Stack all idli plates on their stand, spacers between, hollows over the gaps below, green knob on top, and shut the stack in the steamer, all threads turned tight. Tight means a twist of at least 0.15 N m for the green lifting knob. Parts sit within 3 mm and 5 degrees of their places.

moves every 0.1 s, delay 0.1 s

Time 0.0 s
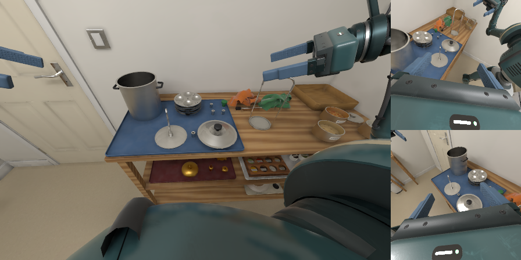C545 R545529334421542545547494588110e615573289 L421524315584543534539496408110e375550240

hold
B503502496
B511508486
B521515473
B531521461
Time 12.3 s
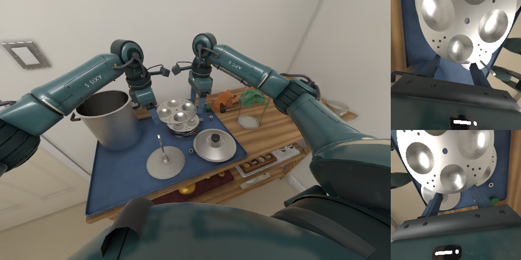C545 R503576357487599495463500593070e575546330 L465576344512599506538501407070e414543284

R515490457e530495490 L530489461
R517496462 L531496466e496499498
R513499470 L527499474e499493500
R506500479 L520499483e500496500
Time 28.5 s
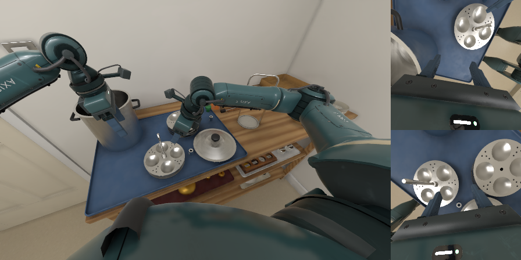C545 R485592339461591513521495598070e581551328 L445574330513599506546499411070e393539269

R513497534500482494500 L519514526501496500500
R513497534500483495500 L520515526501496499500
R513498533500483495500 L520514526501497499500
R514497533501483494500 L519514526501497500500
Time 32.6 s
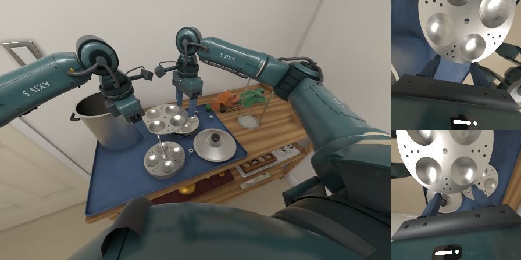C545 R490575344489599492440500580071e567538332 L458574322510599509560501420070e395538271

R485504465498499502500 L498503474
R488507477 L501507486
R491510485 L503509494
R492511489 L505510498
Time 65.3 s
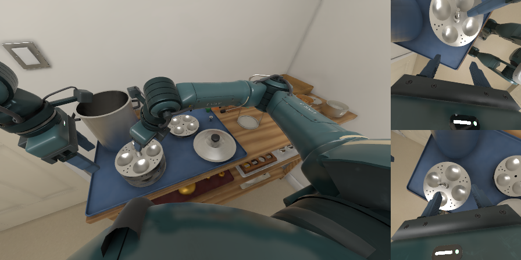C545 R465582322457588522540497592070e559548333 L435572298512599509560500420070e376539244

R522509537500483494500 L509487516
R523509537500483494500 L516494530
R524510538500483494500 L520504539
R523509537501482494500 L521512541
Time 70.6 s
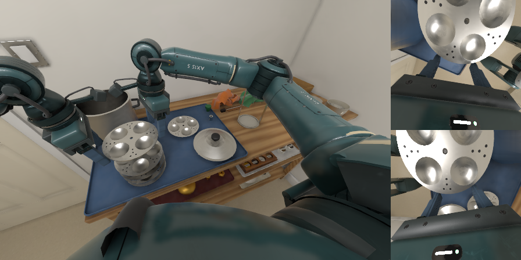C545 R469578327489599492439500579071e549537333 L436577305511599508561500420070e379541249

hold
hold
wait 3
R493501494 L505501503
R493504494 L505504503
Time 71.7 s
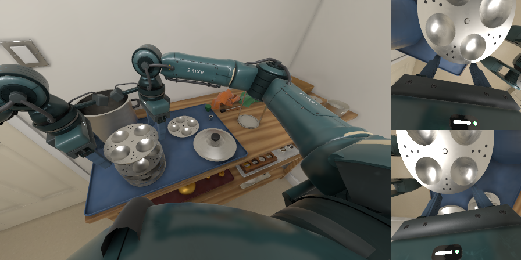C545 R468580327489599492439500579071e549539333 L436580304511599508560500420070e378542249

R495506494498501502500 L505505504
L506502504
hold
hold
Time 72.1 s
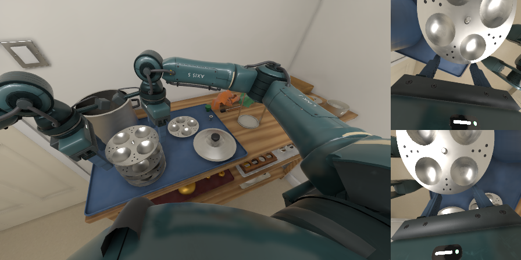C545 R468583326489599492440500580071e549540334 L436582305511599508559500420071e378544249

hold
L505499504
R494500495
L505499503
R494500494
hold
R495500493 L506499502
R496500494
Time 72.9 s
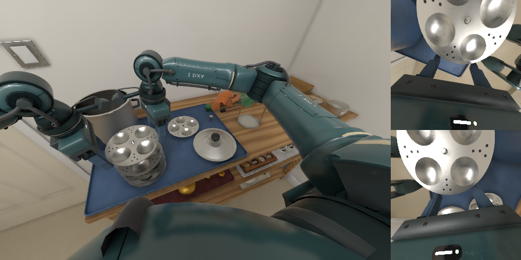C545 R468583326489599491440500580071e549540333 L436582305511599508559500420071e378544248

R496500495 L507499504
R496500496
R495500496 L506499505
R494500496 L505499505
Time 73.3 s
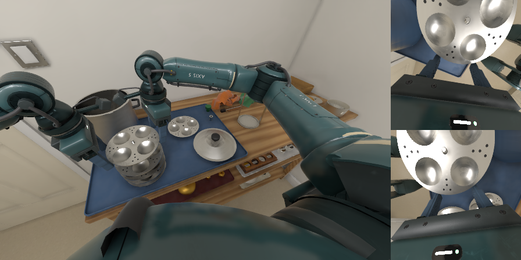C545 R469583326489599491440500580071e550540333 L436582305511599508559500420071e378544249

R493500496 L504499505
R493500495 L504499504
L504499503
R493500494
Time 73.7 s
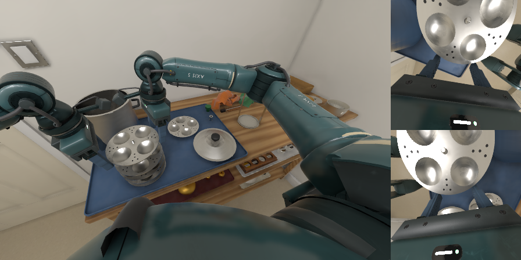C545 R468583326489599491440501580071e549540333 L436583305511599508559500420071e378544248

R494499493 L504498502
L505498502
R495500494 L506499502
L506499503
R495500495
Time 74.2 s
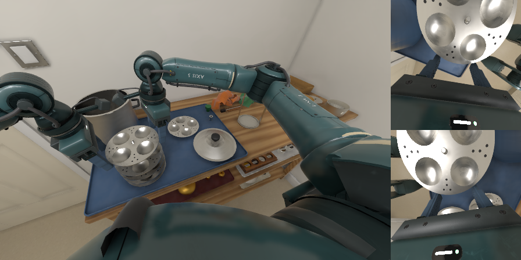C545 R469583326489599491440500580071e549540333 L436583305511599508559500420071e378544248

L506498504
hold
L505499504
R494500495
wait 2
L505499503
R494500494
R494501494 L505500503
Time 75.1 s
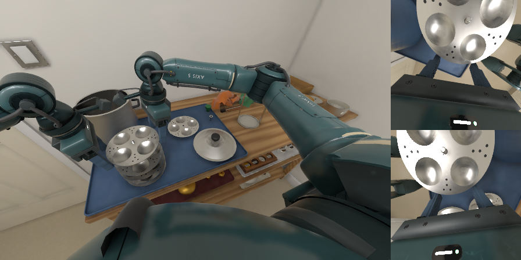C545 R468583326489599491440500580071e549540333 L436583305511599508559500420071e378544248

R495502494 L505501503
hold
hold
hold
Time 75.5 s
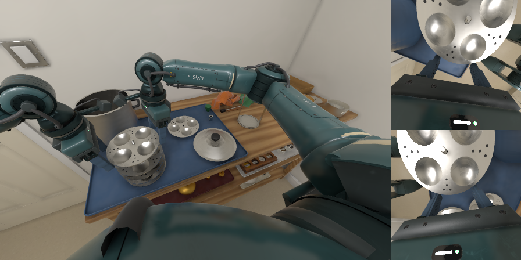C545 R469584326489599491441500580071e549541333 L436584305511599508559500419071e378544248

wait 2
R494509495498500503500 L505506503500499499500
R494517494497500503500 L505513503499499499500
R495518495497500503500 L506514503499500499500
R495513494 L505510503
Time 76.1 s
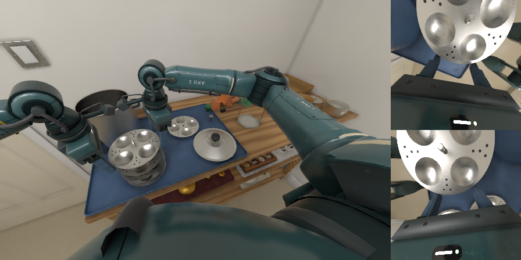C545 R468590326488599489441502580071e550544333 L436588305510599505559499419071e379546249

R495506494 L506505503
R494502495
R494500495 L505499503
hold
R495500495
R498500497 L502499500
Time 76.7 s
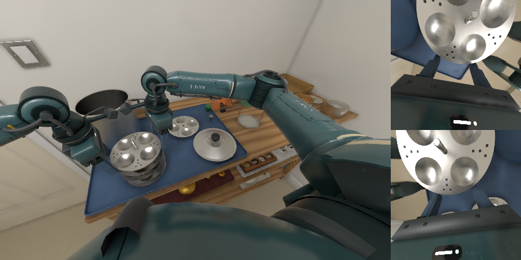C545 R468592326487599489441501581071e551545333 L436590305509599505559499419071e379547249

R501499500 L498498498
R503493502 L496493496
R505486504499501501500 L495488496
R508484508500506502500 L493489496
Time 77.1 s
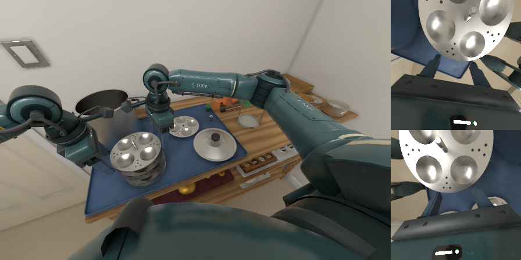C545 R470589327486598488441501581070e553544334 L435587304511599507559499419070e377546247

R511486513501511503472 L492494494
R514494517501514503500 L490495493
R516502520501516503500 L488494492
R518506522501517504500 L487492491e493492484
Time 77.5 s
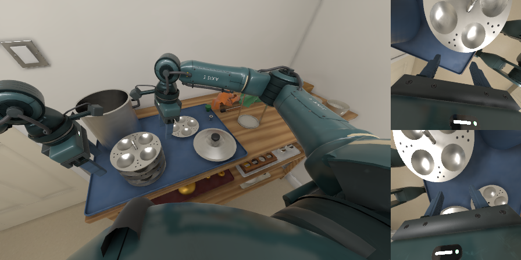C545 R476586334479598493459498591052e561543333 L430584301511599507559499420070e375545242

R518506522501517504500 L486490490
R519506522501517504500 L485489490
R518506522501517504500 L485489490
R518506522501517504500 L486487491
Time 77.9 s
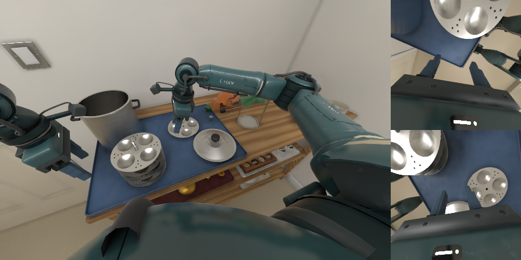C545 R483589344472596501484495599042e573546331 L424580296511599507559499420070e373542235

R519506522501517503500 L487487491
R519506522501517503500 L488489492
R518505522502517504500 L490491493
R519506522502517504500 L491492495
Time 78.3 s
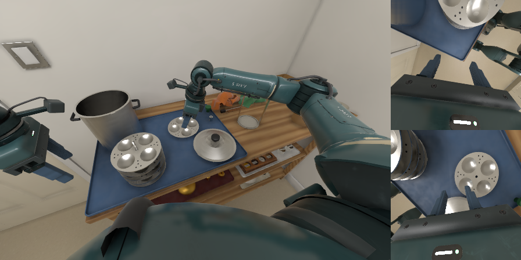C545 R490591353469595508507493600042e579547329 L419576293511599507559499420070e371541230

R519506522501517504500 L493494496
R519506523501517504500 L495496497
R519506522501517503500 L496497497
R520506522502517503500
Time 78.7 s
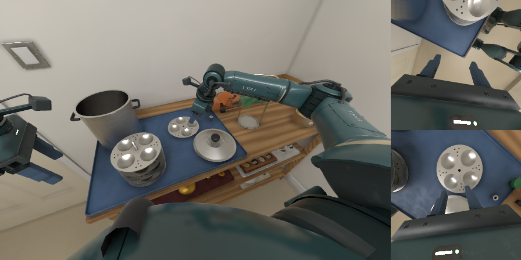C545 R500594364467592520536493593042e588549325 L416573291511599507559499420070e371540227

R520505523502517504500
R520506522501517504500
R520505522501516504500
R520505522501517504500
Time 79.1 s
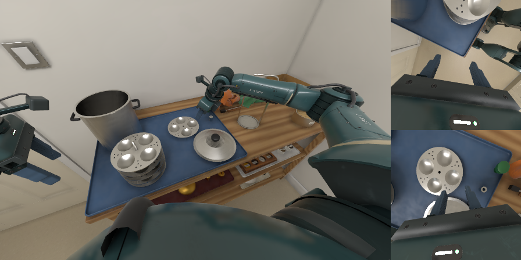C545 R507597372468590529557494582042e592550323 L416573291511599507559499420070e371540226

R520506522502517503500
R519507522502517503500
R519508521501517504500
R517513519501516504500
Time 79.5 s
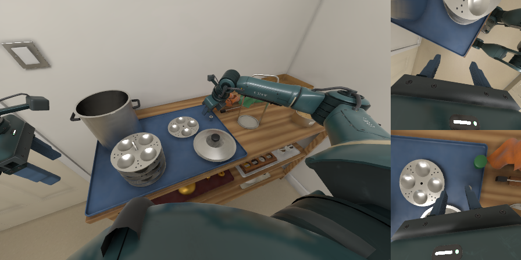C545 R517600384472587539578497562042e595552320 L416573291511599507559499420070e371540227

R515517516501515503500
R510517511501511502500
R506514506501507501500
R503508502501504501500
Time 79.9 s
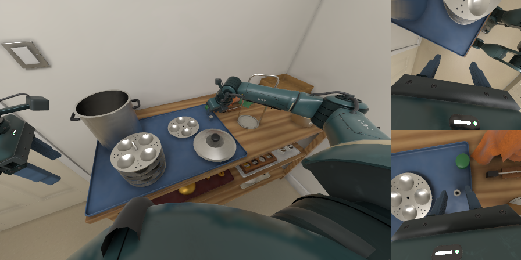C545 R521607389476586545588500547042e595554319 L416573291511599507559499420070e371540227

hold
R500500500
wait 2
R499506500
R499512500e498500501
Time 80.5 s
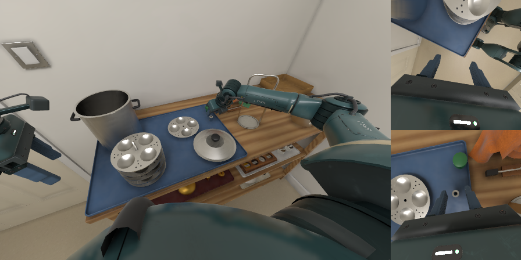C545 R522607389476586546589500546042e596555319 L416573291511599507559499420070e371540227

R498515500
R498514501 L500500500
R499513500
R500509500
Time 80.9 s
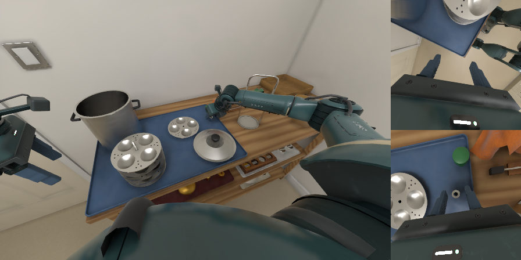C545 R521614389476586546589500546042e594556320 L416573291511599507559499420070e371540227

R500505500
hold
hold
R500500499500500500460
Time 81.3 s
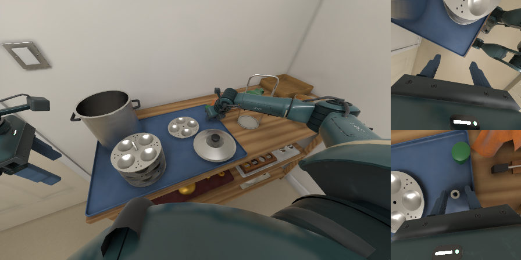C545 R521616389476586546589500546042e594557320 L416573291511599507559499420070e371540227

R500500500500500500460
R500500500500500500462
hold
hold
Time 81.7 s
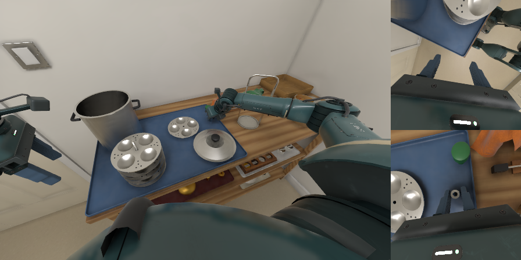C545 R521616389476586546589500546020e594557320 L416573291511599507559499420070e371540227

hold
hold
hold
R498490498500499500500
R495480494500497500500
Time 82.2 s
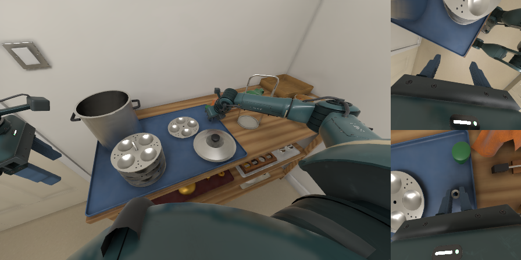C545 R521616389476586546589500546018e594557320 L416573291511599507559499420070e371540227

R488471486500495500500
R480467478500493500500
R474469471500492500500
R470473467499492500500
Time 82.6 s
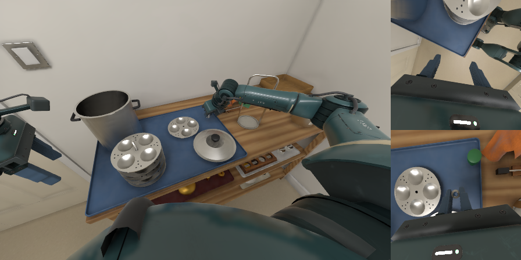C545 R513602380472585543583500555018e595553320 L416573291511599507559499420070e371540227

R468477465499492500500
R467480464500493500500
R467482463500493500500e487495509
R467482463500492500500e484494510
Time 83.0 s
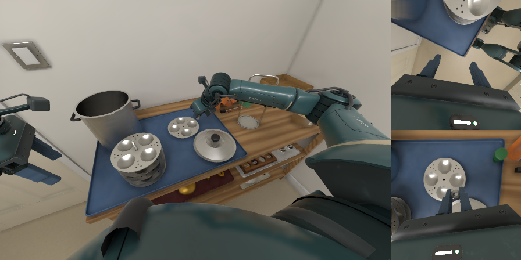C545 R499592363467586540577500564018e590551323 L416573291511599507559499420070e371540227

R467482463499492500500e480494511
R467481463499492500500
R467481462500492500500
R467481463500492500500
